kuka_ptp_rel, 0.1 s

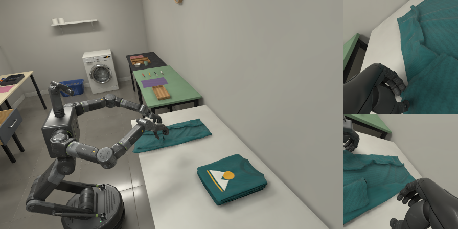R joints 86 40 -66 77 75 -58 4, 668 -190 961, 15 9 -99, 85 49 17, 40, tips 15 20 124, 21 74 125, 4 75 125, -13 75 121, -28 76 109. L joints 94 19 -104 55 63 -54 62, 715 165 816, 0 0 -100, -98 -21 0, 18, tips 14 -28 125, 21 -62 125, 4 -59 126, -12 -59 122, -28 -62 109. Torso joints 225. Base. Camera 447 -1376 1817, 22 84 -50, 95 -29 -7

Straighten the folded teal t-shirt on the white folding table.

R: GRIP(39.5)
L: GRIP(8.0)
L: SET_thumb({thumb_x 0.9, thumb_y -1.2, thumb_z 0.1})
L: SET_index({index_x 0.0, index_y 1.2, index_z 0.0})
L: SET_middle({middle_x 0.0, middle_y 1.5, middle_z 0.1})
L: SET_ring({ring_x 0.0, ring_y 1.6, ring_z 0.0})
L: SET_little({little_x -0.1, little_y 1.6, little_z 0.0})
